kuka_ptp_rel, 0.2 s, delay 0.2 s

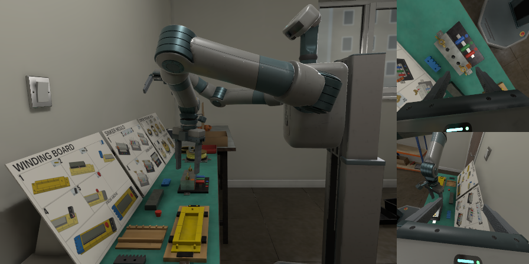R joints 84 33 -46 75 -67 88 -47, 702 -117 1193, 2 82 -57, 100 4 8, 128. L joints 110 25 -121 119 -89 61 -21, 518 91 877, 7 -2 -100, -93 36 -7, 79. Torso joints 657. Camera 269 1053 1181, 20 -97 -16, -98 -20 -3

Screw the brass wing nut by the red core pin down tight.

R: PTP_REL {A1 0.00, A2 -0.01, A3 0.00, A4 -0.06, A5 0.00, A6 0.02, A7 -0.05}
L: PTP_REL {A1 1.26, A2 1.71, A3 0.93, A4 6.71, A5 -10.46, A6 2.60, A7 9.23}
L: GRIP(79.4)
